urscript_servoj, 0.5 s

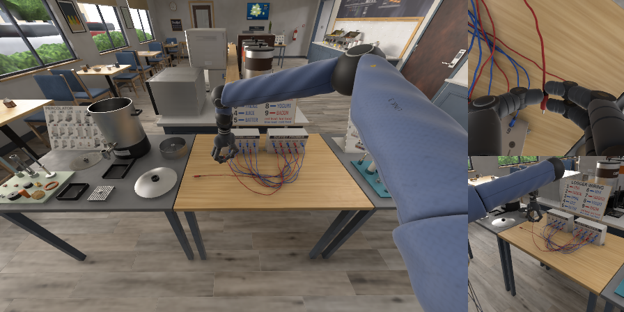R joints 104 13 -113 89 -69 11 51, 818 49 121, 4 3 -100, -42 91 1, 2, tips 0 -15 159, 15 7 161, -15 11 161. Torso joints 685. Base. Camera 143 -3 710, 77 0 -64, 0 -100 0
servoj([1.8106, 0.2234, -1.9660, 1.5531, -1.1985, 0.1995, 0.8963])
rq_move(252)
set_thumb([0.000, -0.015, 0.159])
set_index([0.015, 0.007, 0.161])
set_middle([-0.015, 0.011, 0.161])
set_torso([0.685])
set_base([0.000, 0.000, 0.0000])

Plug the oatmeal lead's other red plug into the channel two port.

servoj([1.7542, 0.1745, -1.9872, 1.2297, -1.2302, 0.2383, 1.0468])
rq_move(255)
set_thumb([0.000, -0.004, 0.152])
set_index([0.015, -0.002, 0.155])
set_middle([-0.015, 0.001, 0.155])
set_base([0.000, 0.000, -0.0005])
